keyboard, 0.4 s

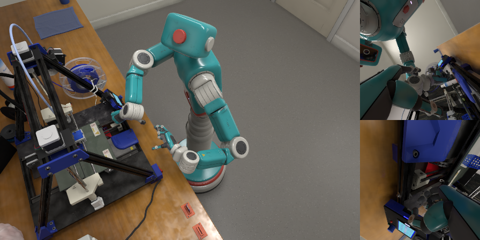R -252 846 620, -16 56 81, -78 43 -45, 6, tips 11 20 72, 12 42 73, 4 29 49, -7 27 43, -14 25 39. L -97 803 480, -94 26 21, -13 31 -94, 63, tips 10 8 81, 16 -69 82, 4 -70 83, -7 -27 45, -14 -26 40. Camera 921, -1 82 57, 100 1 0

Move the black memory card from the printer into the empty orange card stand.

R> a2 f1 w9
